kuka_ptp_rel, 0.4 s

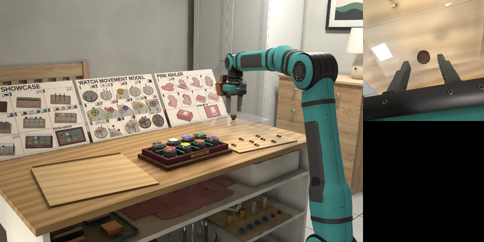R joints 45 12 85 0 84 -13, 568 -509 121, 0 0 -100, 54 84 0, 54. Base. Camera 47 1175 485, 42 -88 -23, -90 -43 1

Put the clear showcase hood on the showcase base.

PTP_REL {A1 0.11, A2 -0.09, A3 0.91, A4 0.13, A5 -1.19, A6 0.38}
GRIP(43.3)
